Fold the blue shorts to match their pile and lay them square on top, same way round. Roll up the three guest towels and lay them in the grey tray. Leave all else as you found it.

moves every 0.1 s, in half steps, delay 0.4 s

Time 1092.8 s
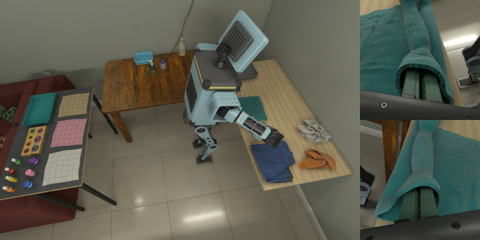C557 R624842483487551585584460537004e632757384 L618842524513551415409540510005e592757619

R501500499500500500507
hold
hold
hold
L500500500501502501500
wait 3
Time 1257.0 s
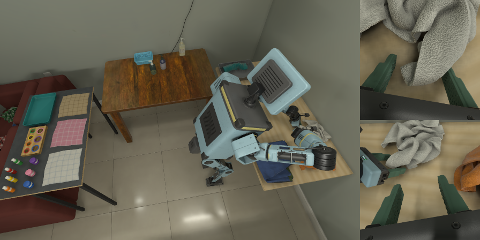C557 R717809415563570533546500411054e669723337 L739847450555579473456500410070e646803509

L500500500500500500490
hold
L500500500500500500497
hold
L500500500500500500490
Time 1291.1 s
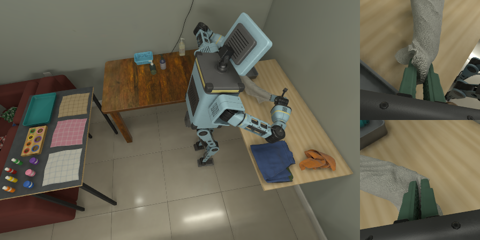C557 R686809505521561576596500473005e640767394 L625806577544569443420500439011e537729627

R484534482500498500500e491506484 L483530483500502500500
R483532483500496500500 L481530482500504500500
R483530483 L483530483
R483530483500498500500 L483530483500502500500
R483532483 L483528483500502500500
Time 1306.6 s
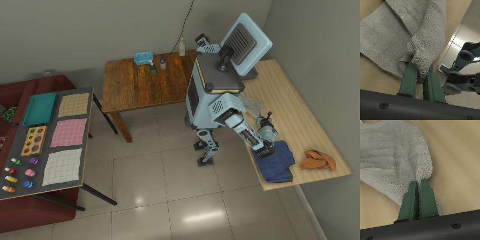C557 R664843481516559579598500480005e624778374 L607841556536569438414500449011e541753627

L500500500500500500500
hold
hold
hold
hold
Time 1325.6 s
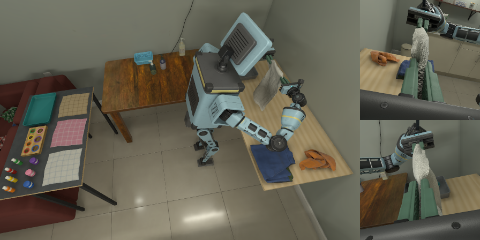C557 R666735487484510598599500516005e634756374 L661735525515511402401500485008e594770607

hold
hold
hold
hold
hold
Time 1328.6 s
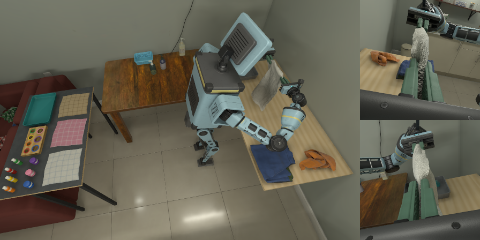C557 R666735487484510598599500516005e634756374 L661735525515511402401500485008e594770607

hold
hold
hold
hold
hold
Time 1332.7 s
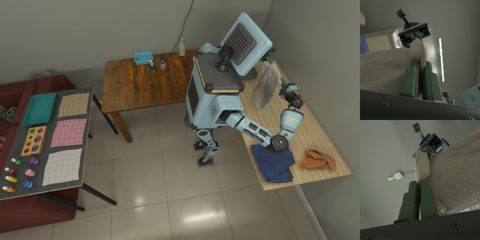C557 R666737487485493599476597503005e632750369 L661737525515492401464407502008e588770611

R501502499495498537500 L499502501494502532500
R500502500495498534500 L499502501497502532500
R500502500495498534500 L500502503495502531500
R499502499495498537500 L501500501495502531500
R499502499495498537500 L501502501495502531500
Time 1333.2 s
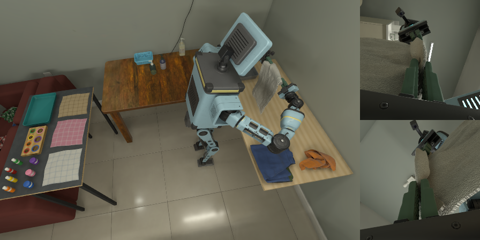C557 R666738487485493599445583497005e632746368 L661738525515492402492401507008e587767613

R500502497496498535500 L499500501495502531500
R501502499495496531500 L499502501497502530500
R500500500496498520500 L500502500497502518500
R500500500498500507500 L501502501
hold
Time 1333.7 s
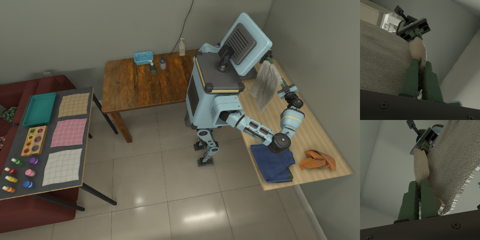C557 R666738487486493599421560493005e632744368 L661738525516492402522403511008e587764614

hold
hold
hold
hold
hold
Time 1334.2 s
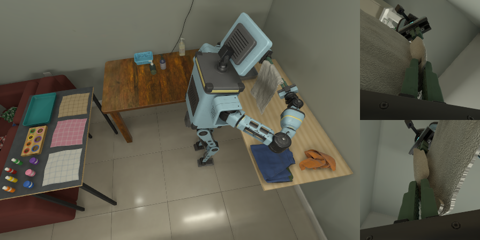C557 R666738487485493599414550491005e632743368 L661739525515492401533406512008e587763614

hold
hold
hold
hold
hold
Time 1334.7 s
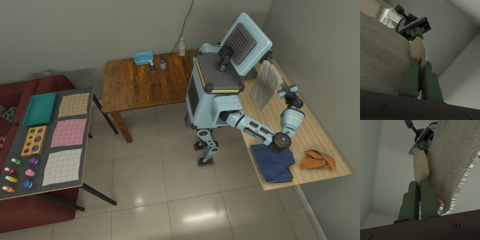C557 R666738487485493599414550491005e632743368 L661739525515493401532406512008e587763614

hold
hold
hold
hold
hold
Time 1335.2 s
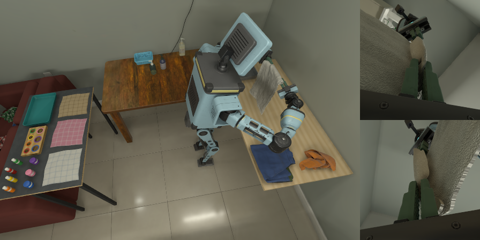C557 R666738487485493599414550491005e632743368 L661739525515493401532406512008e587763614

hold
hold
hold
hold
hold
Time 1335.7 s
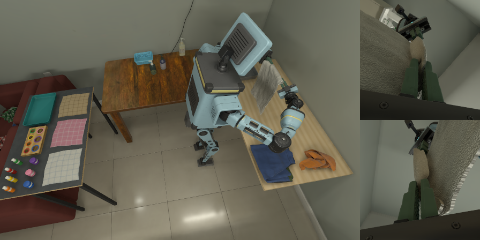C557 R666738487485493599414550491005e632743368 L661739525515493401532406512008e587763614

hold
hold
R504500499499500508500 L504500502499500508500
R507500499499498514500 L507500502496500517500
R508500501498498515500 L510500502496500520500
R510500502496498517500 L510500502497502521500
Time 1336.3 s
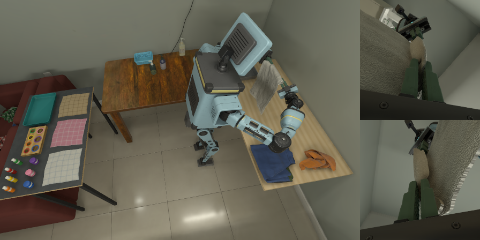C557 R666738487485493599414550491005e632743368 L661739525515493401532406512008e587763614

R510500502496498520500 L508500503499502523500e505484503
R511502501497500521500 L510502502497500524500e505484503
R511502501497500521500 L513502502497500524500
R511502501497498521500 L513502502496502525500
R514504501496498522500 L513504502497502527500
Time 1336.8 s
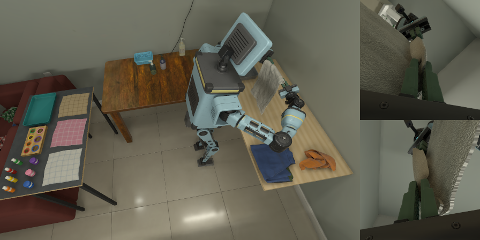C557 R668738488485493599409540489005e633742369 L663739526515492401545412514008e588762614

R514504501496498522500 L514504504495502528500
R513502502497498524500 L513502502495502528500
R514504501496500525500 L513504502497502530500
R514504501496500525500 L514504504497502530500
R515504502497498527500 L515506502495502531500
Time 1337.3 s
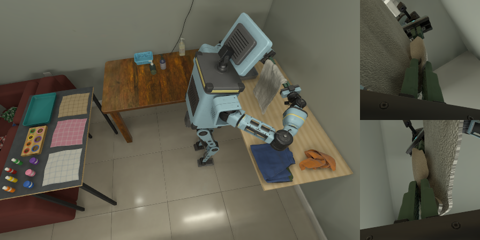C557 R672739488485494599403520487005e634740371 L666739526516493401565425515008e590759614

R517508504495498528500 L517508504497500532500
R517506501495498528500e506484510 L517506504497500532500
R517506501495498528500 L515506502495502534500
R517506501495498528500 L515506502495502534500
R517508501495498528500 L517506504495502534500
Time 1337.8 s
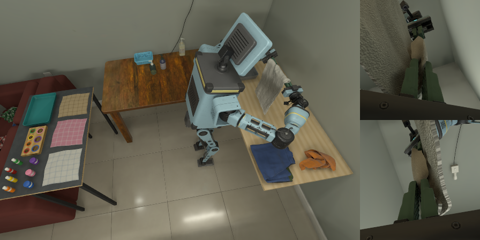C557 R675740489485494599401496485005e636738373 L670740527515493401583447516008e593757613

R517508501495498528500 L517508504495502534500
R517508504495498528500 L517508504495502534500
R517508504495498528500 L517508504496502535500
R518508503497500530500 L518508503496502535500
R517510501495500531500 L518508503495502534500
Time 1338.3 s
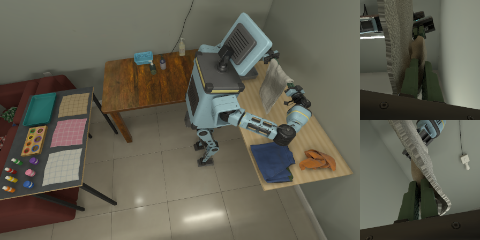C557 R680742489485494599406469484005e638736377 L674742527516494401596476517008e595755612

R517512501494498529500 L517512504495500534500
R520510501495498528500 L517512504495500534500
R518512503495498528500 L517512504495502534500
R517514501495500528500 L517514504497502532500
R517514501495500528500 L517514504497502532500
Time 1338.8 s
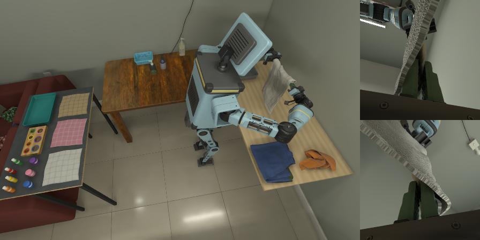C557 R685745490485495599420442485005e641734381 L680745528515495401598512515008e599753609

R515514502495498528500 L515514502495500531500
R517514501495498528500 L515514502495500531500
R517514501497500527500 L517514504497502530500
R515514502496500525500 L517514504495502528500
R514516501496498525500 L515516502495500528500
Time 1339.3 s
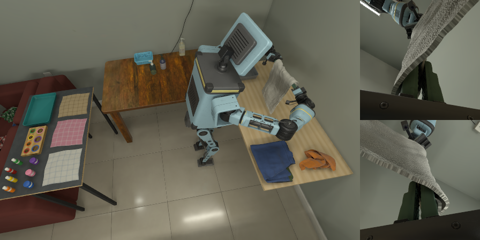C557 R690748491485495599436424487005e642734385 L684748529515496401591540512008e602752607

R514514501497498524500 L514516504497500527500
R514514501496500522500 L513514502497502527500
R514514501496500520500 L513514502497502527500
R514514501496500520500 L513512502497500524500
R513514502497500521500 L511514504497500521500
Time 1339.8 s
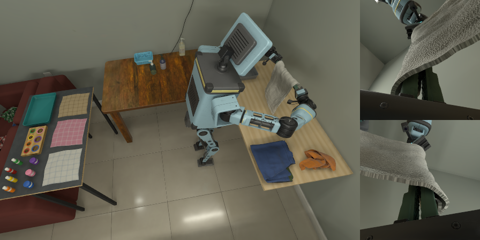C557 R694752492485496599458410490005e645735390 L689752530516496401576564509008e605752604

R511512501497498518500 L511514504497502521500
R510512499496498517500 L511512504497500518500
R510510499498500515500 L510510502499500517500
R506506500 L504506502499500511500
R501502499500500503500 L501502501498500504500
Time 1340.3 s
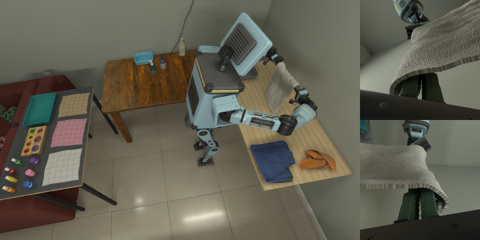C557 R698756492485496599477403493005e646736394 L692756530516496401560580506007e608751601

hold
hold
hold
hold
hold
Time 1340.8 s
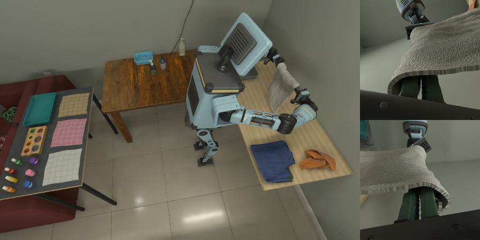C557 R700758493485496599487401494005e647737396 L694758530516497401550587505007e610752599

hold
hold
hold
hold
R500500500
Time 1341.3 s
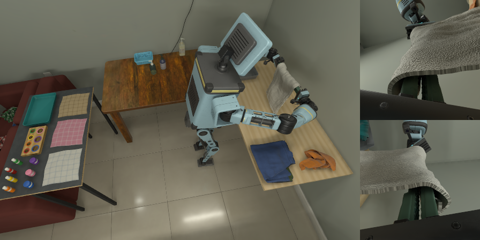C557 R700758492485496599487401494005e647737396 L694758530516496401550587505007e610752599

hold
hold
hold
hold
hold
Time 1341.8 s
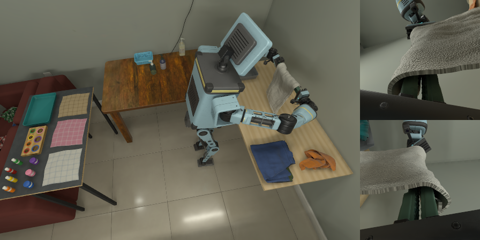C557 R700758492485496599487401494005e647737396 L694758530516496401550587505007e610752599

hold
hold
hold
hold
hold
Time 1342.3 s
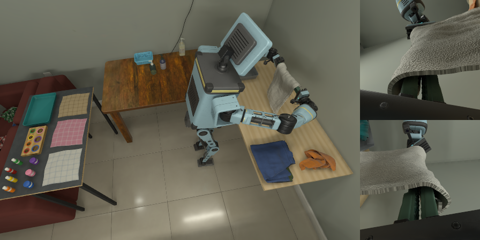C557 R700758493485496599487401494005e647737396 L694758530516496401550587505007e610752599

hold
hold
hold
R499510499498500504500 L497510500500500506500
R496520498498500507500 L494520500499502508500
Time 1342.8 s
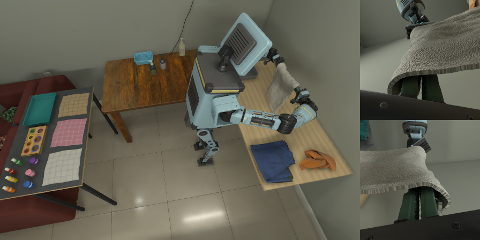C557 R700758493485496599487401494005e647737396 L694758530516496401550587505007e610752599

R494526500499500508500e500506500 L493524501498502510500
R493526498499500508500 L493524498498500510500
R490524498499500508500 L490524498498500510500
R490522498498500510500 L487524498499502511500
R487522498498500510500 L485524498499502511500
R483522496498500510500 L483522499499500511500
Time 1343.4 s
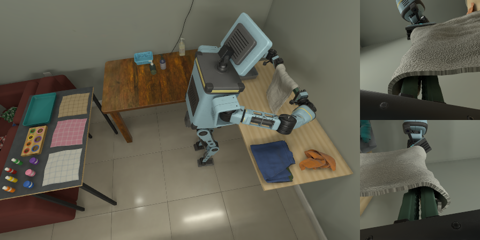C557 R699762493485497599491401495005e647738396 L693762530515496401546589504007e610753599

R479524497499500511500 L480522499499500511500
R475522496499498511500 L475520498496500511500
R472522495499498511500 L470522497498502513500
R472520495498500510500 L470522497498502513500
R471522494496500511500 L470522497498500513500
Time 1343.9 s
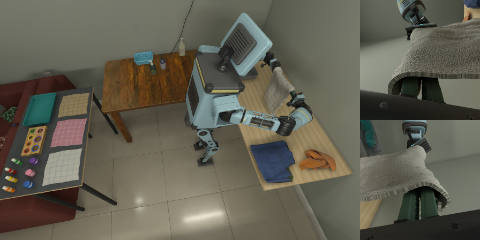C557 R695768492485497599499400497005e646740394 L690768530515497401537593503007e607756601

R469524495498498513500 L469524495499500514500
R469524495498500513500 L470524497499500514500
R472526495498500513500 L470526497499500514500
R472528495496500514500 L470528497499502514500
R471528494496500514500 L470528497499502514500
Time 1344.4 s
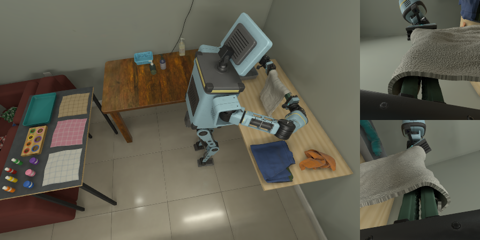C557 R688774491485497599510400498005e644742389 L682774529515496401526597500007e602758605

R469526495496498514500 L470528497500500516500
R469528495496498514500 L469528495499500517500
R469530495496500514500 L468528497499500517500
R469530495496500514500 L468530497500500516500
R469530495496500514500 L468530497500502516500
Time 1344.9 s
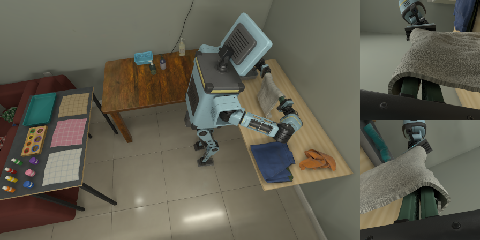C557 R680782490486498599522402501005e642745385 L674782527515498401513599500007e597760609

R468530494495500515500e495502494 L469532495499502517500e490500506
R469532495495500515500 L470530497499500517500
R469530495495500515500 L470530497500500516500
R469534495495500518500 L468534497502500517500
R471532494495500518500 L469532495500500518500
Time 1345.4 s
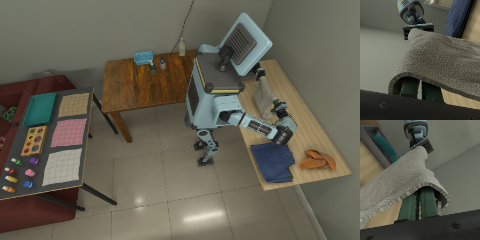C557 R671790488485499599534406504005e640747382 L665790526515500401498600500007e592761612

R471532494495500515500 L469534495500500518500
R469534495495500515500 L469534495500498518500
R470532497493500517500 L470532497502498517500
R470532497493500517500 L469534498502500517500
R471534494495500515500 L470532497500500518500
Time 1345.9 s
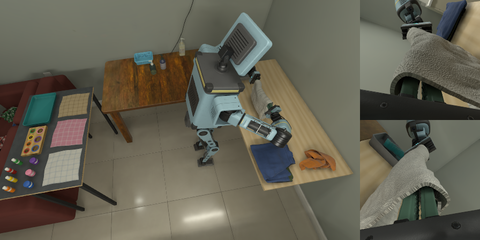C557 R661799487485502599550414509005e639750380 L656799525515502401480598499008e588763614

R471534494496502517500 L472532495500500518500
R472530495493502517500 L470532497500500516500
R472532495492500515500 L470532497502500517500
R472532495491500514500 L470532497506498519500
R470532497488502513500 L473532497509498519500e497490505
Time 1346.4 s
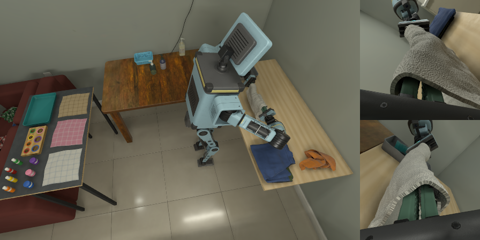C557 R654808486485505599561422513005e638753379 L648808524515505401466594500007e585764615

R472532495487502512500 L472530495509498519500e504484504
R472532495487502512500 L472530495510498518500e508482503
R473530497487502512500 L473530497510498518500e507484502
R475528496487502512500 L473530497509496516500e506488500
R476528497487502512500 L475530496509496516500e507490499
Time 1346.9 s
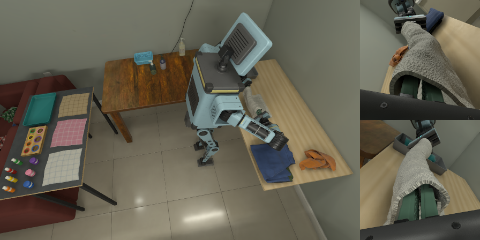C557 R646816485485511598571432518005e636756378 L640817523515512402451587503007e583765616

R476530497488502511500 L476530497509498516500e511490498
R479528497487502509500 L479528497509498516500e511492498
R482530497485502508500 L482528497510498515500
R485528498484502503500 L485528498513498512500
R485528498483502502500 L486528499515498508500
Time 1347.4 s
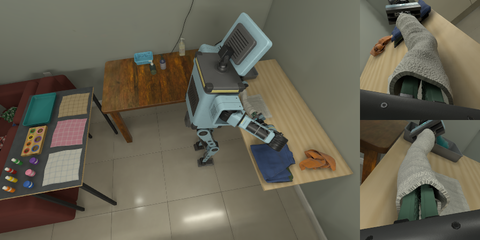C557 R639825483486522596579443525005e636756377 L633825521515522404437578508007e585761616

R486528499482502500500 L485528498517498507500
R486528499483500499500 L486528496517498507500
R489526499484500500500 L489528496517500507500e520488490
R490528498484500500500 L492526499517500507500e525486489
R490526498484500500500 L492524499515498505500e520488490
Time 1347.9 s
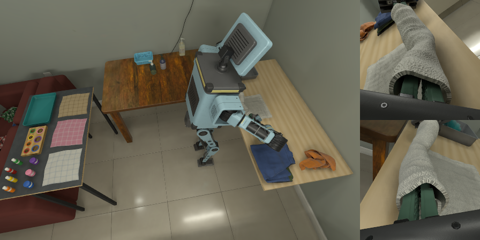C557 R633834483486536592582452531005e636758378 L627834521514536408428568515007e588759615

R490524498486502499500 L490524498512498505500e518494490
R497510500492502499500 L494512500508500503500e512494492
R499504499 Le506496498
R500500500
hold
